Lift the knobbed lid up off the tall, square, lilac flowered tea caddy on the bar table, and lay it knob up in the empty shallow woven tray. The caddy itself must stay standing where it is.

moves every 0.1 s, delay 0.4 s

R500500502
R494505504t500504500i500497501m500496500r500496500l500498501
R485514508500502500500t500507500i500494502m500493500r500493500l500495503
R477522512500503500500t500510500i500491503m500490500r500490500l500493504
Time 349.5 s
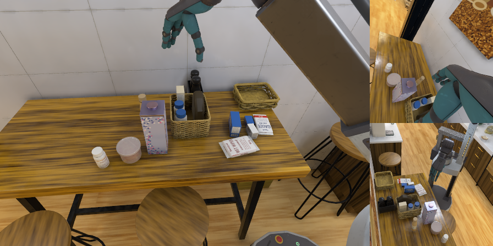C544 R498548371500600500423500564093t515490622i521603619m504605623r487605619l472601598e539515347

R471530515500503500500t500510500i500490503m500489500r500490500l500493503
R468535515500504500500t500511500i500489502m500489500r500490500l501493503
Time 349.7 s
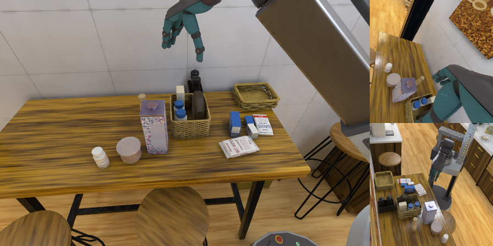C544 R497549371500600500423500564093t515491622i521603619m504604623r487604620l472601599e538515347

R469537514500504500500t500511500i500489501m500489500r500489500l501493503
R473539514500504500500t500506500i500497501m500498500r500495500
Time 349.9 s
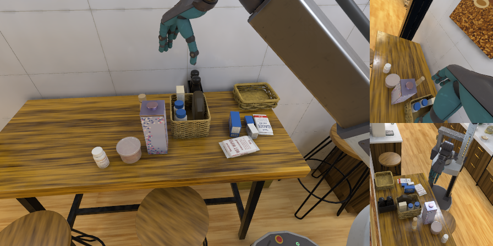C544 R492554373500600500425500566086t515497622i521598621m504598623r488598620l472597601e534519349

R476542513500504501500t501520498i499490501m500495500r500496500l500495502
R480544510500504501500t500496500i500498500m500498500r500499500l499500500
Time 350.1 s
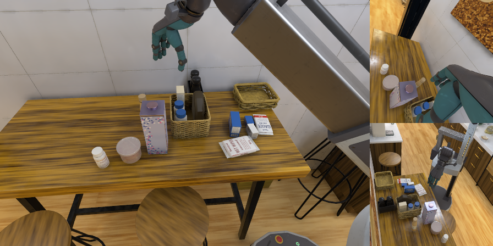C544 R485562376500600500427500568072t515503622i521591622m504591623r488592620l472592603e527526351

R485545508500503500500t500496500m500497500r500498500l500498501
R491539506500502500500t500494500
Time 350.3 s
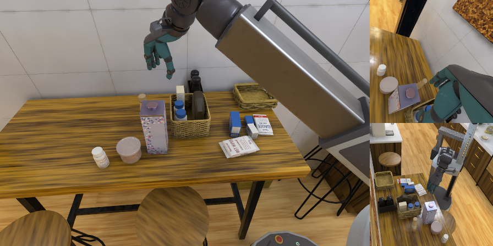C544 R479570379501600500429501570061t515509622i521585623m504586623r488586620l473588605e520533353

R496530503t501512498i500497500m500495499
R499518501500501501500t502529494i499487500m500490499
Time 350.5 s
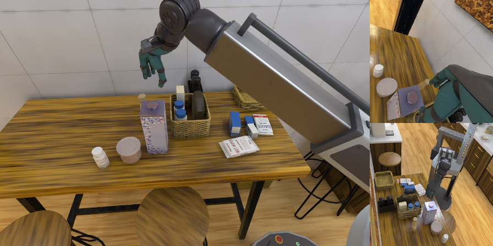C544 R474580381500600500431500572050t515518622i521581624m504584623r488585620l472586605e516541354

R501507501t500498500i500501500m499500500
R501501501t499489502m500504501
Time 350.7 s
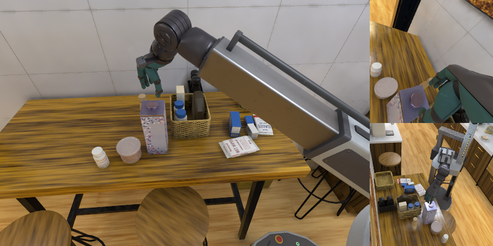C544 R471589382501600499432501573058t515510622i521583623m504584623r488584620l472586605e514549355

hold
hold
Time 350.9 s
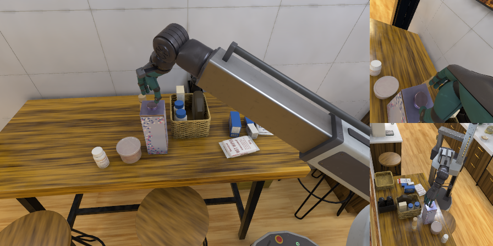C544 R471594382500600499432500574041t516523620i521578623m504579622r488584620l472585606e513553355

Rt500498500m500501500
hold
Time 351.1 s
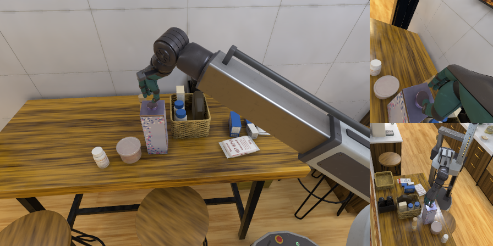C544 R471594382500600500433500574047t516518621i521581623m504581623r488584620l472585606e514554355

R501499503
hold
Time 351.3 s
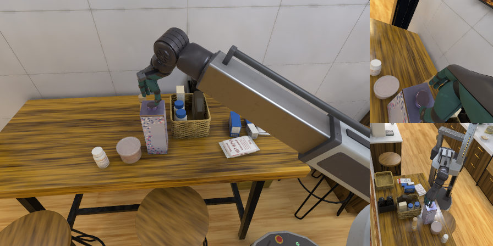C544 R471594382500600500433500574055t515513622i521583623m504583623r488584620l472585606e514554355

hold
R500501501t500501500i500501500m500499500
R500507501t500504500i500498500m500496500r500497500l500497501
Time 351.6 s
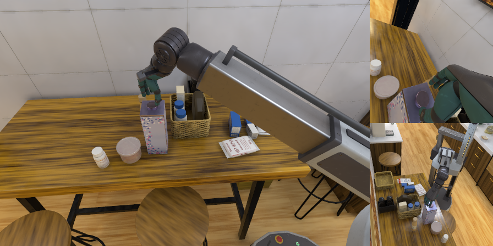C544 R471594382500600500433500574056t515512622i521583623m504583623r488584620l472585606e514554355

R501513501501500499500i500496500r500496500l500496501
R501515501
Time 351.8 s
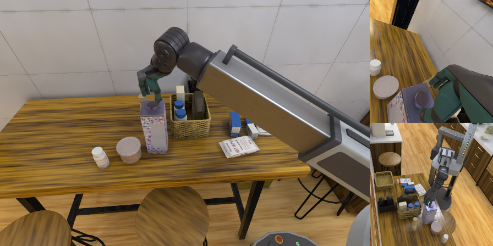C544 R471594383500600500433500574056t515512622i521583623m504583623r488584620l472585606e514553355

R500515501500500500500t500501500i500501500
R500511501t501510498i500496500m500496499
